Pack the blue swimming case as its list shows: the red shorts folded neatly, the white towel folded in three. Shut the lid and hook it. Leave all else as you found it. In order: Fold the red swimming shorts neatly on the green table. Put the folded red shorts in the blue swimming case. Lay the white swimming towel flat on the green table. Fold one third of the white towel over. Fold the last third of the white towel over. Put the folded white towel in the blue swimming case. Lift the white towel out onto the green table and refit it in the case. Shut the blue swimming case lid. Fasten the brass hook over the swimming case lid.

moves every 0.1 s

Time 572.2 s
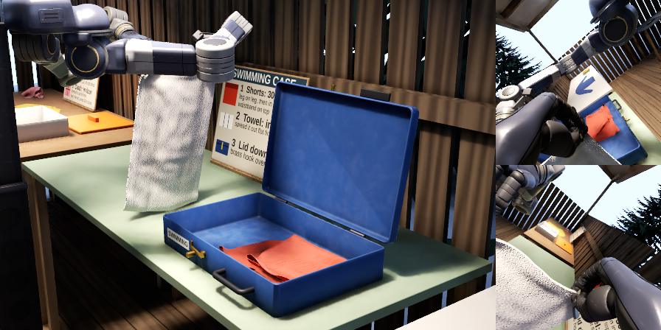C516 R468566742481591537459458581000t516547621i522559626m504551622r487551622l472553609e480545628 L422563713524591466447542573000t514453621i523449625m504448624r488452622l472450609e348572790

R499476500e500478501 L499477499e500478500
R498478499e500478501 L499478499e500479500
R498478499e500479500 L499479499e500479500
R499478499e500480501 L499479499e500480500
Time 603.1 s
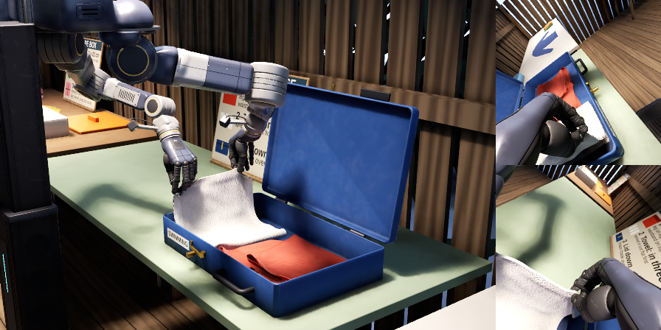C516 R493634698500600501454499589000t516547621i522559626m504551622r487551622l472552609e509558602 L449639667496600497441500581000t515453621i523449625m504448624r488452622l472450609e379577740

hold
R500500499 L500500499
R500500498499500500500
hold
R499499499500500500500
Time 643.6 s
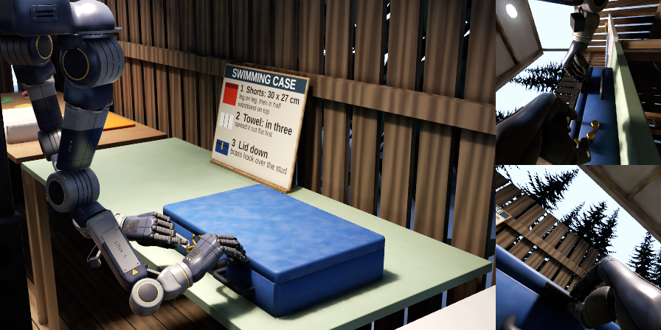C516 R491652586576537554530407521004t515532624i521551625m504552625r487550621l473549610e402612588 L454661623587544525454550574033t517482623i515412628m506456574r490460566l478462560e364611689

Lt498538507i501475495l501499500
Lt499519499
Lt500508498
hold
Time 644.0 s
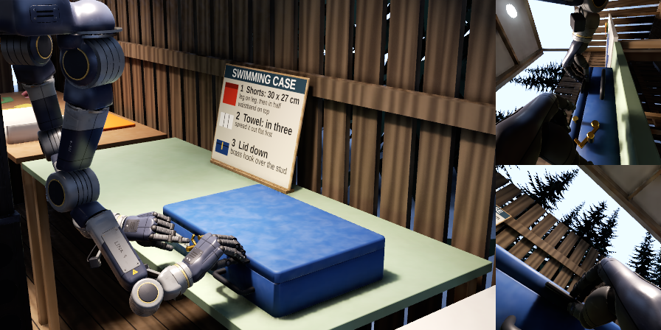C516 R491652586576537554530407521004t515532624i521551625m504552625r487550621l473549610e402612588 L454661623587544525454550574071t515511623i515394624m506456574r490460566l479461560e364611689

hold
Lt500487501i500508502
Lt500483502i500512502
Lt500484501i500511501
Lt500488500i500512500
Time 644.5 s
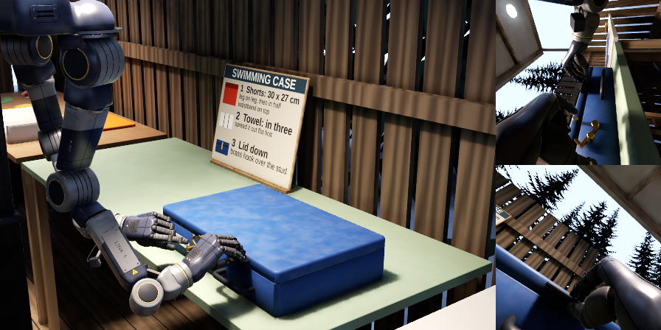C516 R491652586576537554530407521004t515532624i521551625m504552625r487550621l473549610e402612588 L454661623587544525454550574051t515497625i516406626m506456574r490460566l479461560e364611689

Lt500489500i500511500
Rt502532485m500496498r501498499 Lt500487500i500512500
Lt500488500i500511500
Lt500490500i500511500
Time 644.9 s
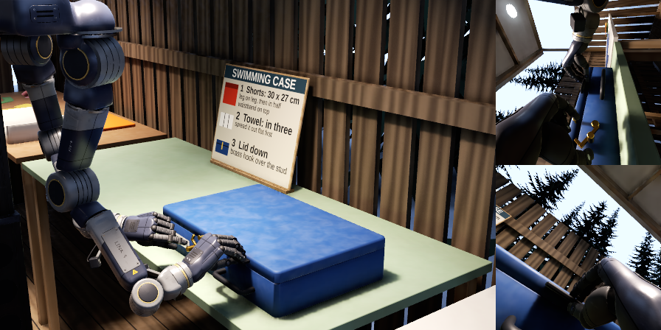C516 R491652586576537554530407521004t515533624i521551625m504552625r487551621l473549610e402612588 L454661623587544525454550574030t515483625i516420626m506456574r490460566l479461560e364611689

Lt500492500i500512500
Lt500498499i500505499l500500499
Lt501483496i501518496m500500497r500500498l500500498
Lt500499499i500503499m499500500r501500500l500500499
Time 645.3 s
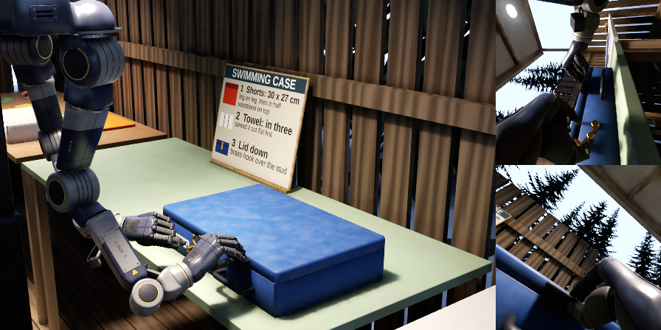C516 R491652586576537554530407521004t515533624i521551625m504552625r487551621l473549610e402612588 L454661623587544525454550574015t515474624i516432625m506456574r490460566l478461559e364611689

Lt501487497i501514497m500500498r500500499l501500499
Lt499506502i499494502m500500502r500500501l501500501
L501501500
Lt499508502
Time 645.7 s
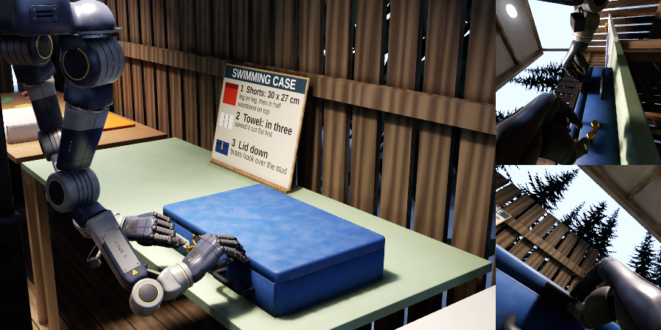C516 R491652586576537554530407521004t515533624i521551625m504552625r487551621l473549610e402612588 L454662623587543525454550574011t515471624i515435625m506457574r490460566l479461559e364611688

hold
L501501501
hold
L502501501
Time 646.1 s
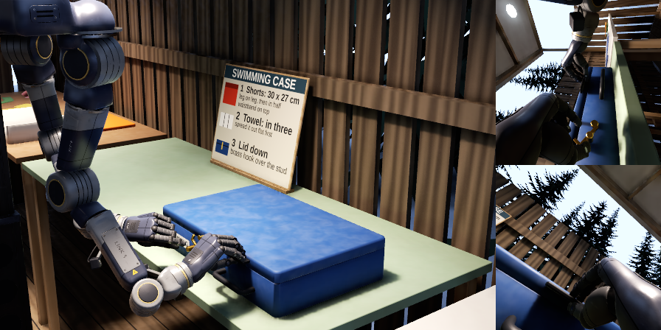C516 R491652586576537554530407521004t515533624i521551625m504552625r487551621l473549610e402612588 L454662623587543525454550574015t515475624i515432625m506456575r490460566l479461560e364611688

L502501501
L502501501
L503501500
L503501500
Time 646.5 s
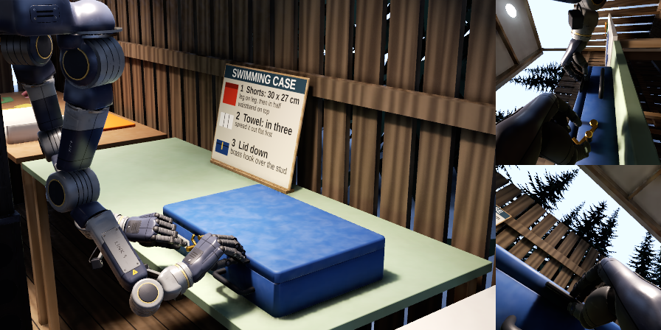C516 R491652586576537554530407521004t515533624i521551625m504552625r487551621l473549610e402612588 L455662623587544525454550573015t515475624i515432625m506456575r490460566l479461560e364611688

L503502501
L503502501
L503501501
L504502501
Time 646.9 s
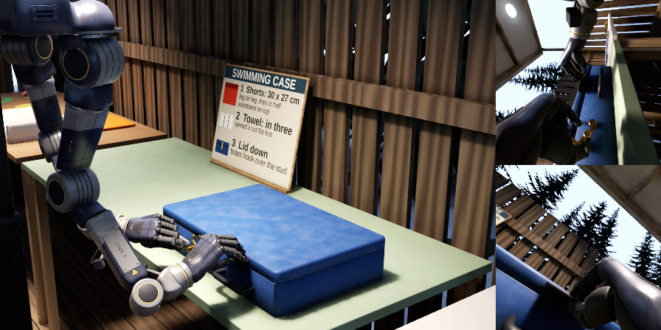C516 R491652586576537554530407521004t515533624i521551625m504552625r487551621l473549610e402612588 L456663624587543525454550574015t515475624i515432625m506456575r490460566l479461560e365611687

L504502502
L504502501
L505503501e497502495
L505503502
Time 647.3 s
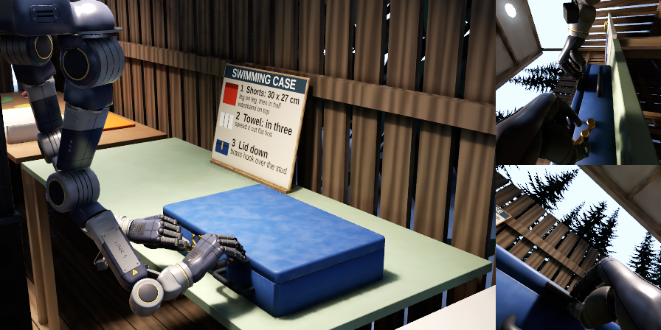C516 R491652586576537554530407521004t515533624i521551625m504552625r487551621l473549610e402612588 L458664624587543525454550574015t515475624i515432625m506456575r490460566l479461560e364612686

L505502502
L505502501
L505502501
L504502502
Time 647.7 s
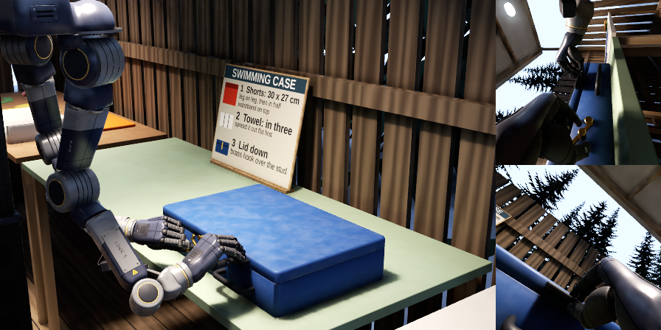C516 R491652586576537554530407521004t515533624i521551625m504552625r487551621l473549610e402612588 L460665625587544525454550574015t515475624i515432625m506456575r490460566l479461560e364612684

L503501501
hold
hold
hold
Lt500494500i500505500
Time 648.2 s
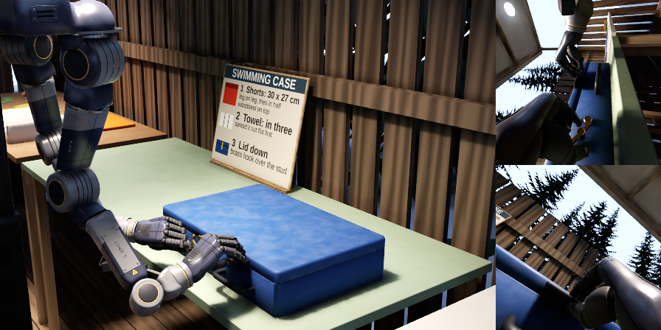C516 R491652586576537554530407521004t515533624i521551625m504552625r487551621l473549610e402612588 L461665625587544525454550574015t515475624i515432625m506456575r490460566l479461560e364612684

hold
Li500505500
Lt500496500i500505500
Lt500496500i500505500
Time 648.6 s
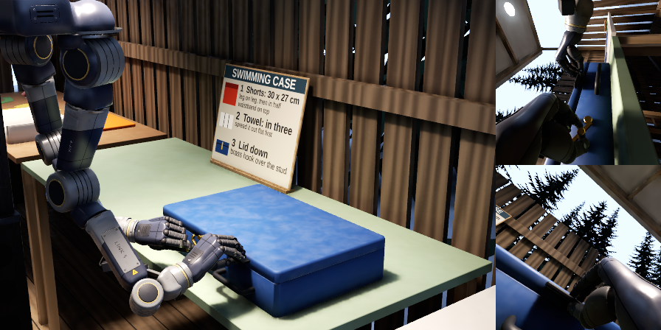C516 R491652586576537554530407521004t515533624i521551625m504552625r487551621l473549610e402612588 L461665625587544525454550574006t515468624i515439626m506457575r490460566l479461560e364612684

Lt500496500i500505500
Lt500496500i501506500
Lt501494498i501507498m500500499
Lt502481493i503520492m500500497r500499498l500500498
Lt504469486i506530484r500500497
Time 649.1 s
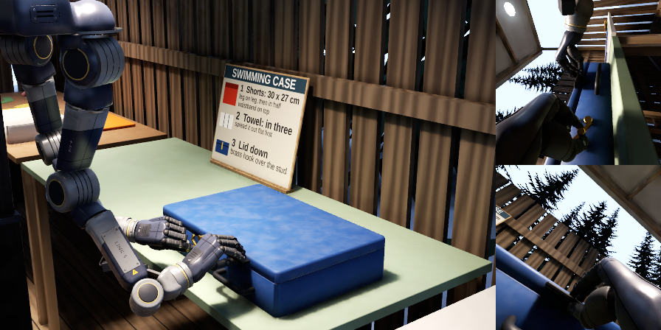C516 R491652586576537554530407521004t515533624i521551625m504552625r487551621l473549610e402612588 L461665625587544525454550574001t515465624i516442626m506456572r490460564l479461558e364612684

Lt504467484i507532482m500500497l501500497
Lt504466484i507533482m500500497r500500497
Lm500500497r500500497l501500498
Lt503473488i505527487m500500497l500500498
Lt502481493i503519492m500500497r500500497l500500498
Lt502485495i502516494m500500497l500500498
L500500500501499500500i503516494m500500497r500499497l500499498
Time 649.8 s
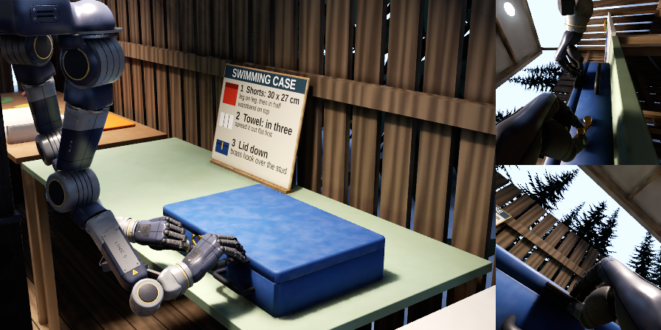C516 R491652586576537554530407521004t515533624i521551625m504552625r487551621l473549610e402612588 L461665625587544525454550574001t515465624i516442626m507456567r490460560l479460554e364612684

L500499500503499500500m500500497r500499497l500499498
L501498499506499500500
L501497499508498500500m500499498r500499498l500499498
L500497499509498501500t502482494i503518493m500499498
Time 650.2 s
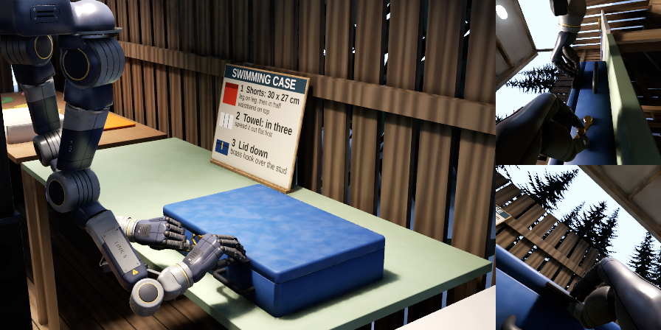C516 R491652586576537554530407521004t515533624i521551625m504552625r487551621l473549610e402612588 L461665625586542530452543576002t516465624i516442626m507456564r490459557l479459552e363613682

R504501501 L500497498510498501500t501478492i503521491r499499499l500499499
L501496498511498500500t502475490i504525489r499498499
L501496497512498501500t502472487i503527486
L501497497513498501500t502469486i502530484
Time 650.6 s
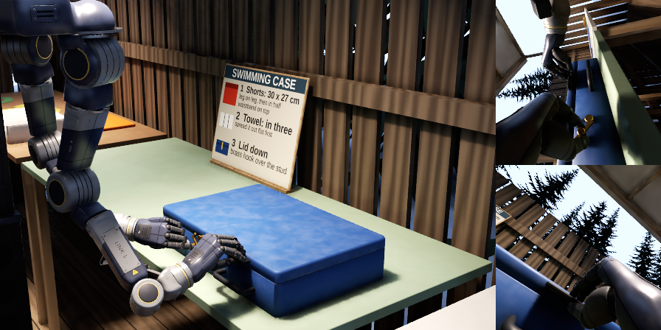C516 R491652586576537554530407521004t515533624i521551625m504553625r487551621l473549610e402612588 L461663624584537540449529581001t516465624i517443626m507455563r490457556l478458551e360614679

L501496497513499500500t504466483i506533481
L501496497513499500500i506533482
L501497497512499501500
L501497497512499500500
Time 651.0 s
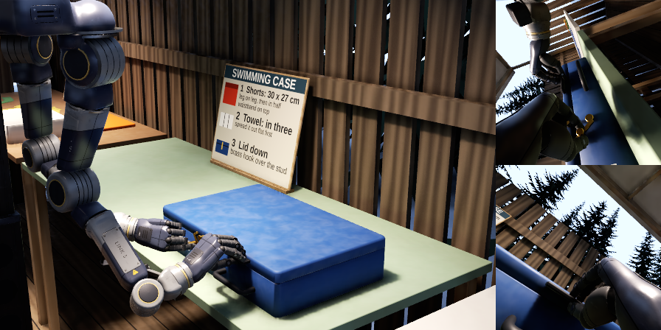C516 R491652586576537554530407521004t515533624i521551625m504553625r487551621l473549610e402612588 L462662624583530548447512584001t515465624i517443626m507455563r490457556l478458551e358615673

L501497498511500500500
L501497498510500500500
L501497498508500500500
L501498498507500500500
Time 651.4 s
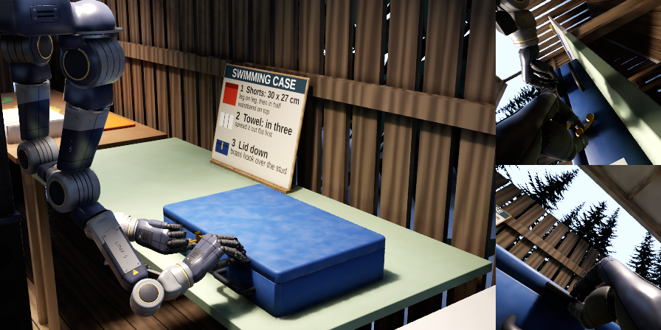C516 R492652586576537554530407521004t515533624i521551625m504553625r487551621l473549610e402612588 L462661623582522552447499585001t515464624i517443626m507455563r490457556l478458551e357615669

hold
hold
hold
L500498499503500500500
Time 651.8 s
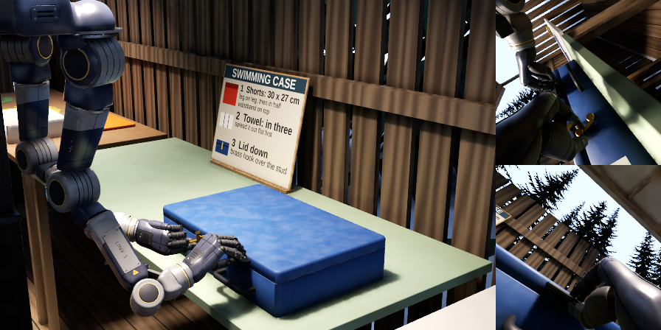C516 R492652586576537554530407521004t515533624i521551625m504553625r487551621l473549610e402612588 L462661623582521553447495584000t514464624i517443626m507455563r490457556l478458551e356615668

L501498498506501500500
L501498498508501500500
L501498498509500500500
L502498497510501500500t507467484
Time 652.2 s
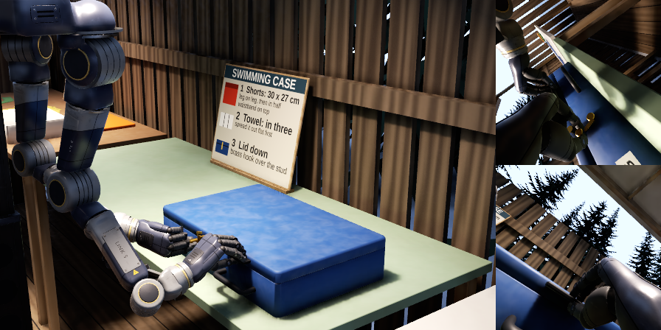C516 R492652586576537554530407521004t515533624i521551625m504553625r487551621l473549610e402612588 L463660622582515555447484584000t514464624i517443626m507455563r490457556l478458551e355615664

L502498497510501500500
L501498498511501500500
L501498497512502500500
L502498497512502500500
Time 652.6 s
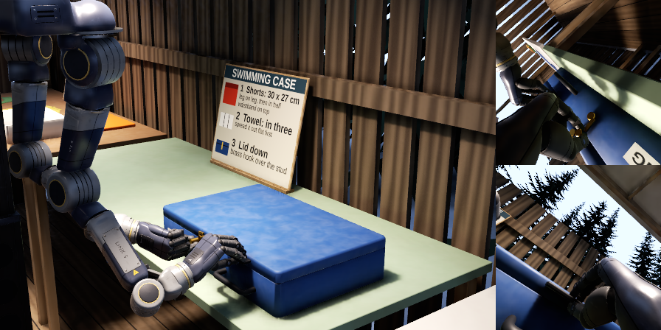C516 R492652586576537554530407521004t515533624i521551625m504553625r487551621l473549610e402612588 L464659621584506555449469581000t515464624i517443626m507455563r490457556l478458551e354615660

L502498497511502500500e500500494
L501498497511502500500
L501498498511503500500
L502498497510503501500
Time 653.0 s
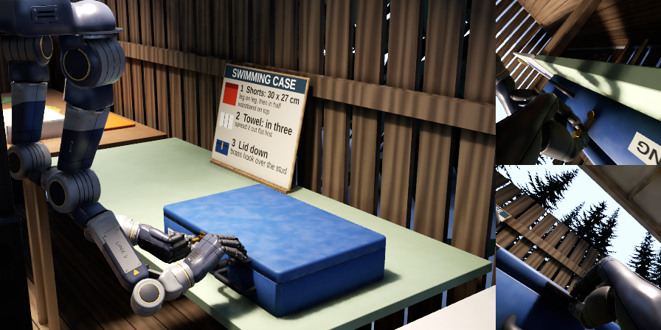C516 R492652586576537554530407521004t515533624i521552625m504553625r487551621l473549610e402613588 L464659620585497552452455576001t517465624i517443625m507455563r490457556l478458551e354615657

L502498496509502501500
L501497497507502500500
L501497497506503500500
hold
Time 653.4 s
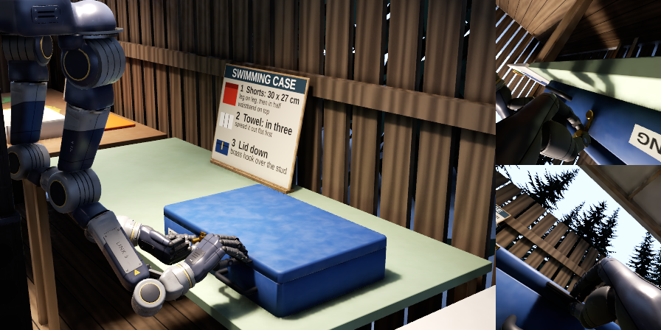C516 R493652586576537553530407521004t515533624i521552625m504553625r487551622l473549610e402613588 L465659619587493550455447572001t519465624i517444625m507455563r490457556l478458551e353615655

L501497497501501499500
hold
Lt501466483i506531482
Rt502524491i500494498m500497499 Lt500474489i504524488
Rt500509498i500498500m500499500r500499500 Lt500491497i501509497
Rt500499500i500501500m500501500r500501500l500501500 L500498498t500501500i500499500
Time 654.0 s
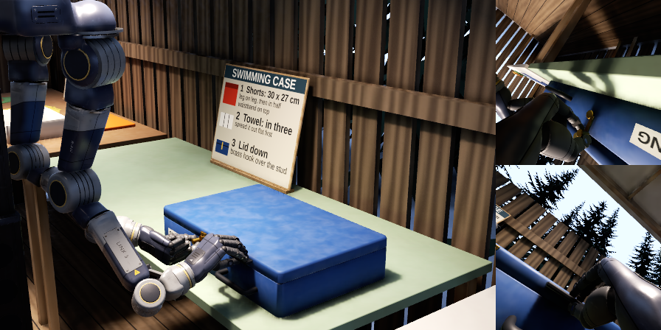C516 R492652586576537553530407521006t514532624i521552625m504553626r487551622l473549610e402613587 L465658619587492549455447571002t521467625i517443625m507455563r490457556l478458551e353615655

Rt500498500i500502500m500502500r500502500l500503500 L500498499t500502500i500498500
Rt500498500i500504500m500504500r500504500l500504500 L500500501t499502500i500497500
Rt500497499i500505500m500505500r500505500l500505500 Lt499503500i500496500
Rt500490500i500518501m500514500r500512500l499518500 L499501502t496509499i499489500m500501505r500502504l500502504
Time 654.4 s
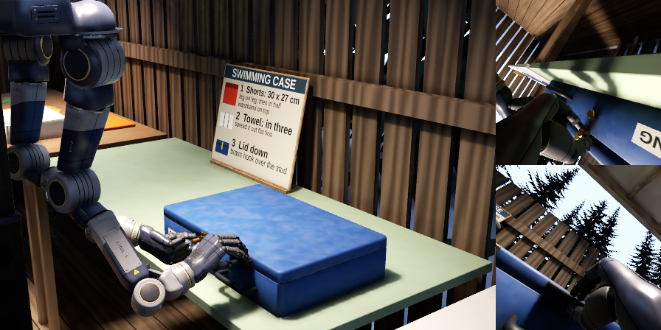C516 R492652586576538554531407522011t514530624i521554625m504556625r487555622l473553610e402612588 L465658619587492549455447572007t520470625i517440625m507455563r490457556l478458551e354615655

R501500501t501493500i500519500m500511500l500518500 L499501502t496508499m500501504r500501504l500501503
R501499500t501497500i500521500m500514500r501509500 L499501502t496505500i499493500m500501508r500502507l501502506
Ri500505500m500506500r500507500l500506499 Lt498501500i499498500m500500506l501500503
R499499499t500501500i500498500m500502500r500505500 Lm500500506r500500504l500500503
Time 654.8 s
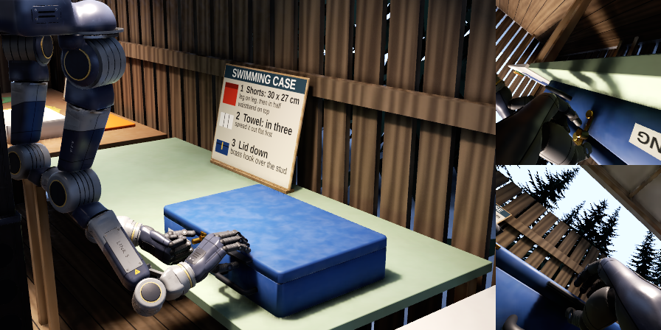C516 R493653586575538554531407522033t515524624i521574625m504571625r488568622l473571609e402613588 L465659619587492549455447572018t516477624i515431625m507456571r490459563l479460557e354615655

R499499498l500501500 L498500500t499499500m500500502r500500502l500500502
R498499498i500497500 L497500499m500500502r500500502
R495499497 L495500497
R492499495 L492499496r500500502l501500501
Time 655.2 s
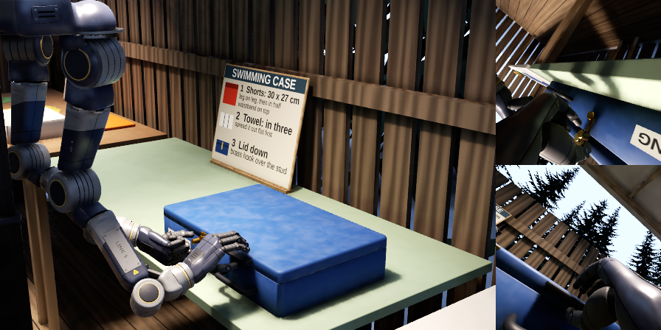C516 R491652584575538554531407522031t515524624i521570625m504570625r487570622l473572609e402613588 L464659618587493549455447572017t515476624i515431625m507456573r490459565l478460558e353615656

R490498494 L490499495
R489497494 L489499494
R490497493 L488499494
R491497493t500495500i500505500m500505500r500505500l500505500 L487499496499500501500t500504500i500496500
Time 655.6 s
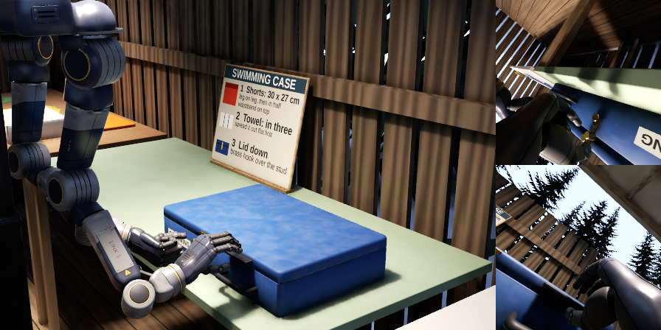C516 R487652581576538553531407522031t515524624i521570625m504570625r487570622l473572609e401612588 L459658616587493549455447572017t515476624i515431625m507456574r490459566l479460559e353615658

R492494492499500502500t500490500i500510500m500510500r500510500l500510500 L487497498496499502500t500510500i500490500
R493491491498500503500t500491500m500509500 L486494500492498502500
R493489490496500505500e495497507 L485493502488498504500
R494487490496500506500 L485492502486498505500
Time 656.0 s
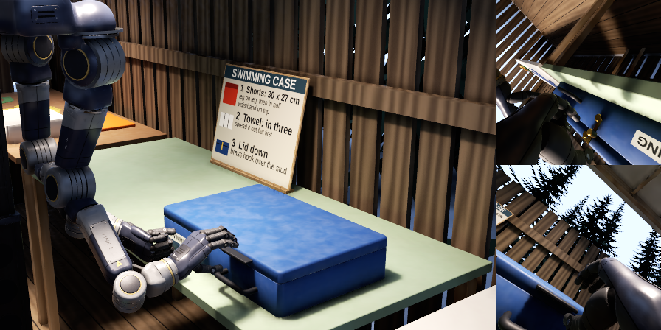C516 R484648577573545552536410526049t515515624i521579625m504579625r487579622l472581609e399611590 L453656616586504551456456578032t515485624i515421625m507456574r490459566l479460559e357615669

R495486490496500506500 L485491503485497506500
R495486490495500507500 L484491504484497506500
R495485490495500507500 L485491504483497506500
R495485490496500506500 L486491504484497506500
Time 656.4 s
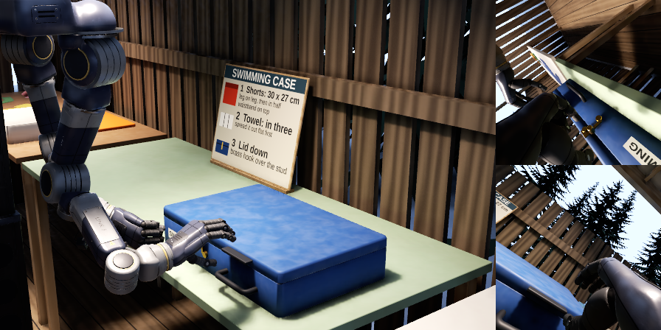C516 R482642572568556548545417532050t515514624i521579625m504580625r487580622l472582609e396610592 L446653617583525551456472585032t515486624i515421625m507456574r490459566l479460559e366613682

R496487491496500506500 L487491504485497506500
R497489493496500505500 L489493504487498505500e512492518
R498493496498500503500 L493496503493499503500
hold
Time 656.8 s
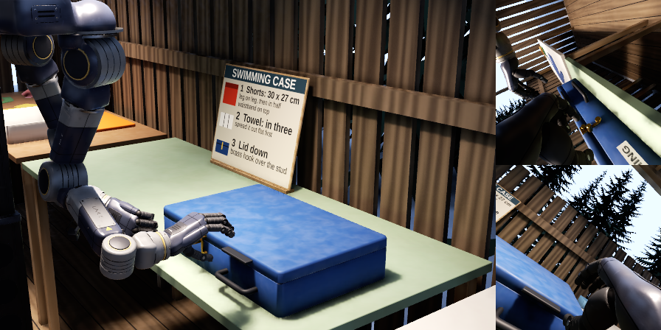C516 R481638570564562545551421535050t515514624i521579625m504580625r487580622l472582609e395609593 L443652619580537548455483588032t515486624i515421625m507456574r490459566l479460559e370609690

hold
R499500499
hold
hold
L499499499
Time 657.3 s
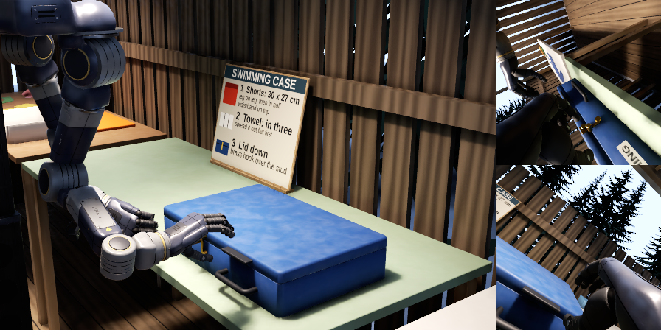C516 R481639569564562546551421535050t515514624i521579625m504580625r487580622l472582609e395609593 L443652619580537548455482588032t515486624i515421625m507456574r490459566l479460559e370610690

L498499499
hold
hold
hold
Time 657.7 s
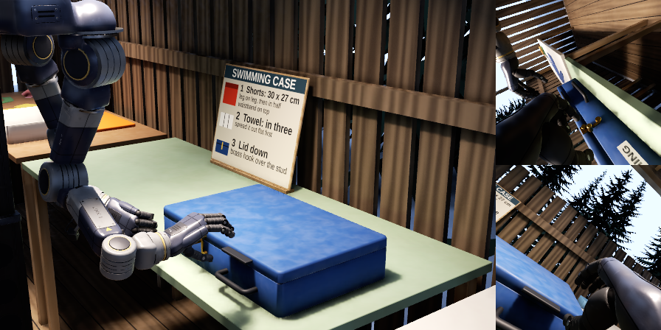C516 R481639570564562546551421535050t515514624i521579625m504580625r487580622l472582609e395609593 L442651619580537548455482588032t515486624i515421625m507456574r490459566l479460559e370610690

hold
hold
hold
hold
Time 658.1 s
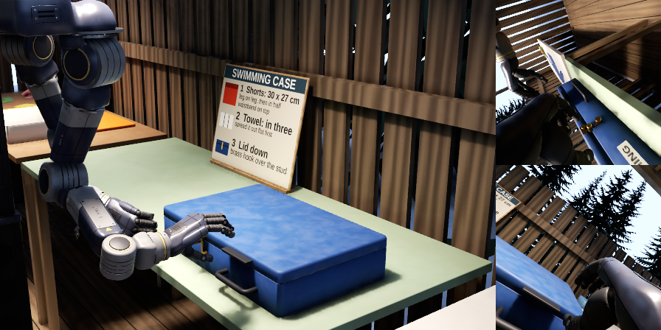C516 R481639570564562546551421535050t515514624i521579625m504580625r487580622l472582609e395609593 L442651619580537548455482588032t515486624i515421625m507456574r490459566l479460559e370610690

hold
